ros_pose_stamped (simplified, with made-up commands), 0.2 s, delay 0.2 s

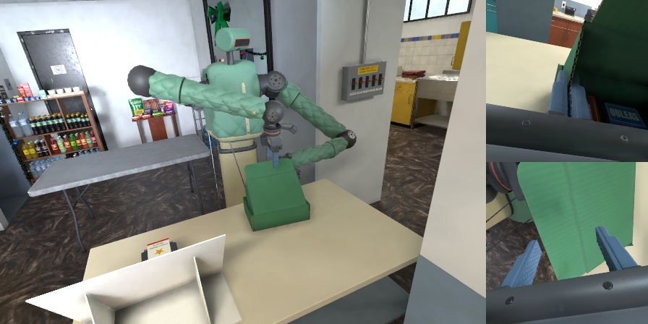R 682 65 252, -18 -1 -98, 98 5 -18, 72. L 681 167 111, 100 7 -7, 7 -100 2, 2. Base. Camera 1653 -168 676, -91 10 -39, 15 98 -10
right_pose: {position: {x: 0.6824, y: 0.0654, z: 0.2522}, orientation: {x: -0.687, y: -0.721, z: 0.068, w: 0.060}}
right_gripper: {position: 0.0720}
left_pose: {position: {x: 0.6813, y: 0.1668, z: 0.1106}, orientation: {x: -0.730, y: -0.032, z: -0.682, w: 0.017}}
left_gripper: {position: 0.0023}
base: {forward: 0.0000, left: 0.0000, turn_left: 0.000}

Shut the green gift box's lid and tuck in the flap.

right_pose: {position: {x: 0.6839, y: 0.0949, z: 0.2479}, orientation: {x: -0.688, y: -0.720, z: 0.064, w: 0.060}}
left_pose: {position: {x: 0.6809, y: 0.1662, z: 0.1105}, orientation: {x: -0.732, y: -0.035, z: -0.681, w: 0.016}}
left_gripper: {position: 0.0000}
